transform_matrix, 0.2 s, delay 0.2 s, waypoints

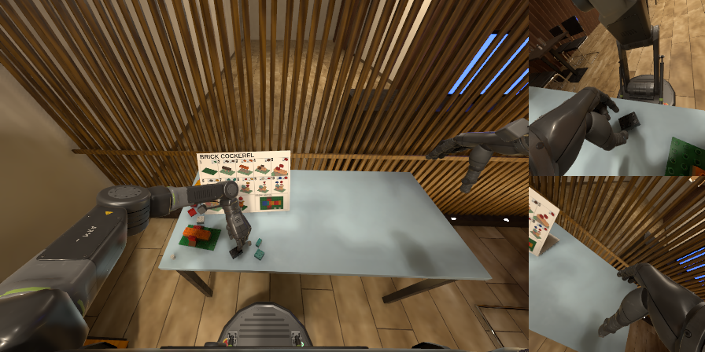R 396 -471 443, 0 0 -100, 100 0 0, 96, tips 15 -12 123, 21 106 124, 4 106 125, -13 107 122, -28 104 102. L 370 115 70, -12 15 -98, 79 62 0, 25, tips 15 -19 124, 16 -75 126, 7 -44 74, -10 -40 66, -22 -40 59. Base. Head 0 46. Camera 73 -3 759, 69 0 -72, 0 -100 0
right matrix: 0.000 1.000 -0.003 0.396 1.000 0.000 0.000 -0.471 0.000 -0.003 -1.000 0.443; gripper: 0.096; thumb: 0.015 -0.012 0.123; index: 0.021 0.106 0.124; middle: 0.004 0.106 0.125; ring: -0.013 0.107 0.122; little: -0.028 0.104 0.102
left matrix: -0.606 0.786 -0.123 0.370 0.771 0.618 0.152 0.115 0.195 -0.002 -0.981 0.070; gripper: 0.025; thumb: 0.015 -0.019 0.124; index: 0.016 -0.075 0.126; middle: 0.007 -0.044 0.074; ring: -0.010 -0.040 0.066; little: -0.022 -0.040 0.059
base: 0.000 0.000 0.000
head: 0.000 0.801

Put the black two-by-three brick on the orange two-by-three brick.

right matrix: 0.000 1.000 -0.001 0.395 1.000 0.000 0.001 -0.470 0.001 -0.001 -1.000 0.444
left matrix: -0.563 0.818 -0.119 0.368 0.799 0.576 0.173 0.101 0.210 0.003 -0.978 0.062; gripper: 0.026; thumb: 0.015 -0.018 0.124; middle: 0.007 -0.043 0.073; ring: -0.010 -0.041 0.065; little: -0.021 -0.039 0.059
head: -0.015 0.792
